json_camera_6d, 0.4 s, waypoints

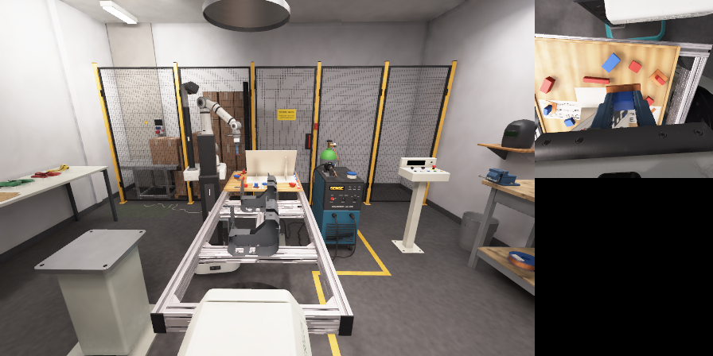R -261 -224 1934, 1 96 28, -13 -28 95, 27. Base. Camera 638, 0 -96 -30
{"arm": {"position": [-0.261, -0.224, 1.934], "rotation": [-0.991, 0.048, -0.122, -0.130, -0.279, 0.951], "gripper": 0.027}, "base": [0.000, 0.000, 0.000]}

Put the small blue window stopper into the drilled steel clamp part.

{"arm": {"position": [-0.261, -0.225, 1.933], "rotation": [-0.991, 0.048, -0.122, -0.130, -0.280, 0.951], "gripper": 0.000}, "base": [-0.038, 0.000, -0.008]}
